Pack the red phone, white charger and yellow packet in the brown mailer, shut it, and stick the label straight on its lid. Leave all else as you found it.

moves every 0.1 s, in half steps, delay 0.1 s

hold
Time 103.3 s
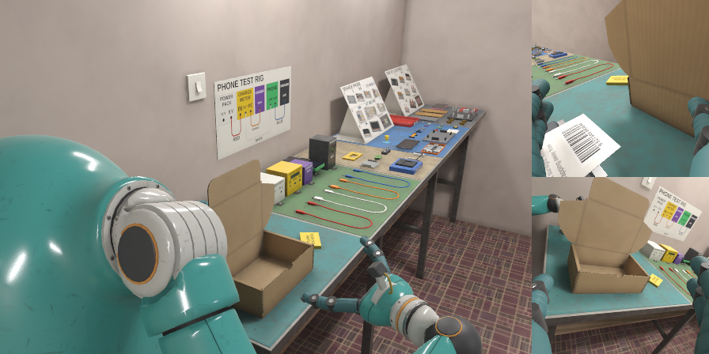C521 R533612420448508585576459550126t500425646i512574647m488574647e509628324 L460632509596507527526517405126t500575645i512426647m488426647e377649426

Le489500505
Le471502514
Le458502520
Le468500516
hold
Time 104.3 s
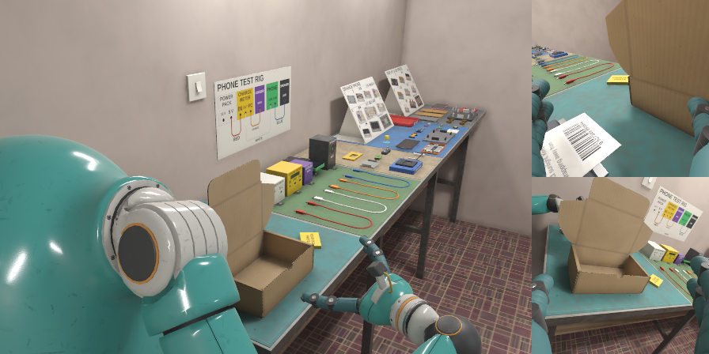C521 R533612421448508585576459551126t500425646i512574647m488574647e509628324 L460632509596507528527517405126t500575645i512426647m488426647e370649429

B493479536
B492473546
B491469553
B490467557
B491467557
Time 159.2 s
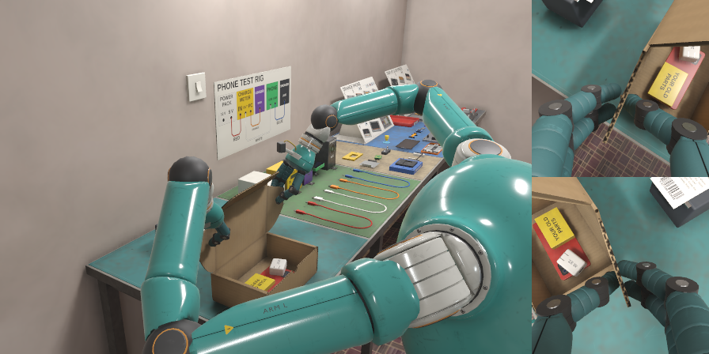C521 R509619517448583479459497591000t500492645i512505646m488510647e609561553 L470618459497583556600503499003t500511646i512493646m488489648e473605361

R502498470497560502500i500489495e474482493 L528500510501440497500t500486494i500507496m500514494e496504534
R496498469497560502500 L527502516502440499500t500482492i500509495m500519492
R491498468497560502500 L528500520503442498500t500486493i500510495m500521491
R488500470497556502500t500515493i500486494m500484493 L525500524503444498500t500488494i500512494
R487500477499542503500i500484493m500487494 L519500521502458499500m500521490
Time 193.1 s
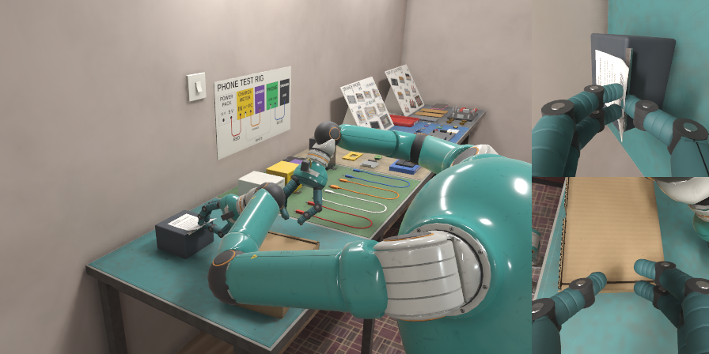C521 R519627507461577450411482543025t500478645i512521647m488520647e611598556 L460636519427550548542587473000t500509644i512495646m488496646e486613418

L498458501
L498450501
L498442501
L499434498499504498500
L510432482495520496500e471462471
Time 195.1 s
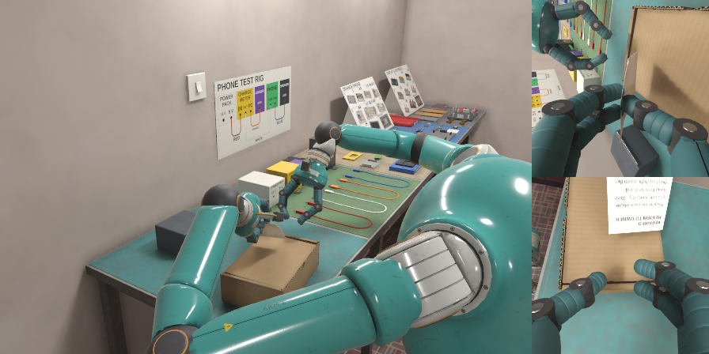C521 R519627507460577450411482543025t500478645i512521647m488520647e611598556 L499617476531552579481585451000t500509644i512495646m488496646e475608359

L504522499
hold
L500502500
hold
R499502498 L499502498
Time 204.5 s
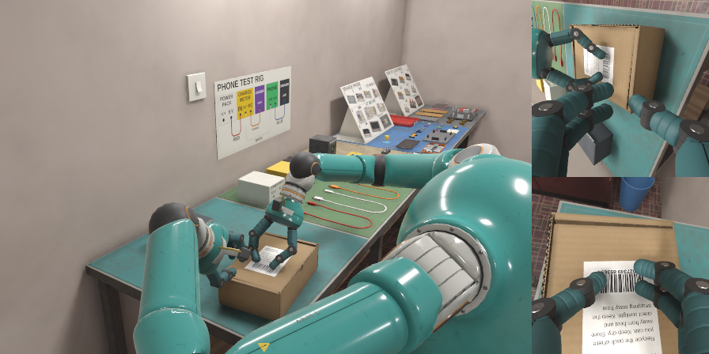C521 R500637471461578451411482543025t500478645i512521647m488521647e580610545 L483619438532568566471573438014t500516645i512486647m488486646e485592330

R499510498 L485480469e516470480
R498510501 L490490485
Rt500498501
hold
Rt500498501m500499500
R500508500t500493501i500505500m500504501 Lt500504500i500495500m500495500
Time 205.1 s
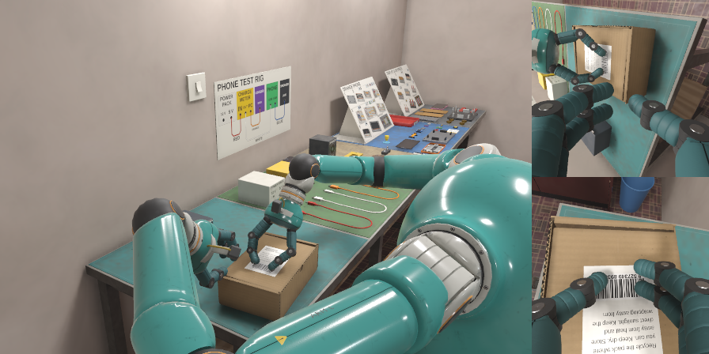C521 R500637471460577450411482543024t500479645i512521647m488521646e579610544 L481615432532568566471573438014t500516645i512486647m488486646e488585325

R501490502t500483501i500513500m500514501 L497500495t500513500i500487500m500487500
R504468509t500472500i500520500m500523500 L494498487t500520500i500479500m500479500
R514450532t500478499m500519499 L493496486
R528450558t500491499m500510499 L493494486m500489500
R539458578t500501500m500502500 L494496487
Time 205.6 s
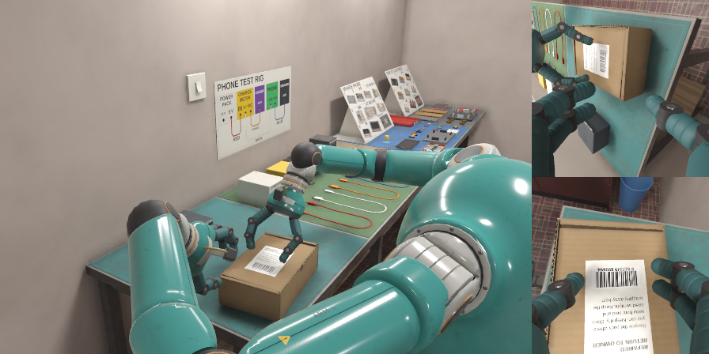C521 R502630476460578451411482543068t500454645i512539647m488541647e580607546 L479614430532568566471573438051t500535646i512467647m488467646e489584323

R542468587 L495498489
R543472591
R543472591
R545472590t500501500 L500500500
R545472590
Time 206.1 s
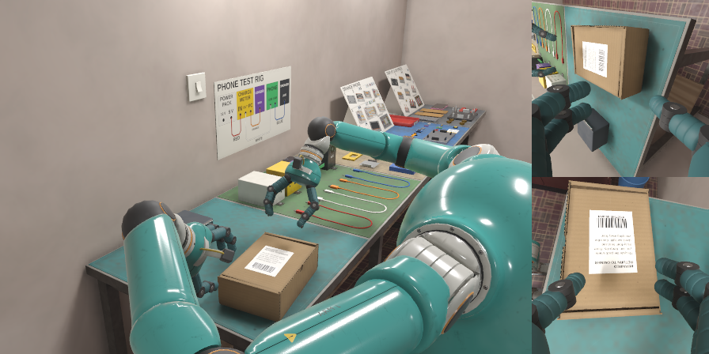C521 R514621500460577451411482543066t500457646i512541647m488541647e600600555 L478614428532568566471573438056t500537645i512464647m488464646e491583322

R543474589
R540476584e561468506
R531480566
R519486545
R510494522
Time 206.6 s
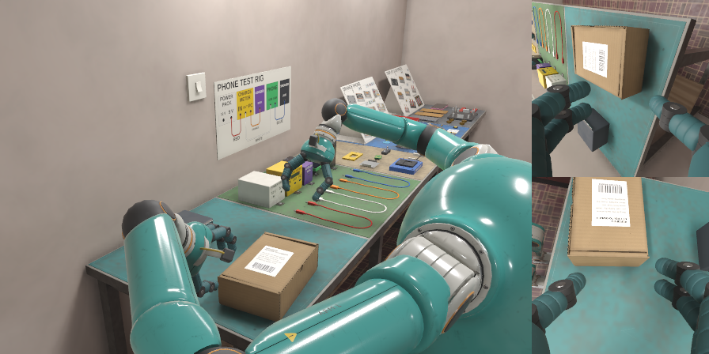C521 R525614521460577451411482542066t500458645i512541647m488541647e617592557 L478614428532568566471573438056t500537645i512464647m488464646e491582322

hold
hold
hold
hold
hold
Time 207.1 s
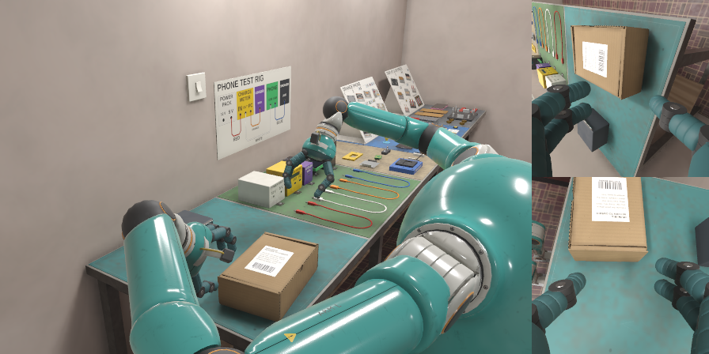C521 R525613522461578451411482542066t500458645i512541647m488541647e618591557 L478614428532568566471573438056t500537645i512464647m488464646e491582322

hold
hold
hold
hold
hold
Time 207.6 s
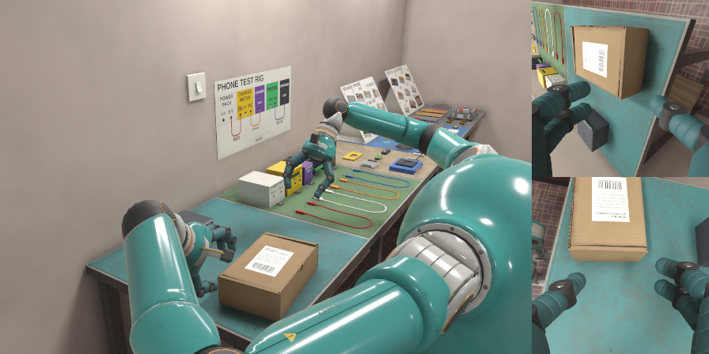C521 R525613522461578451411482542066t500458645i512541647m488541647e618591557 L478614428532568566471573438056t500537645i512464647m488464646e491582322

done
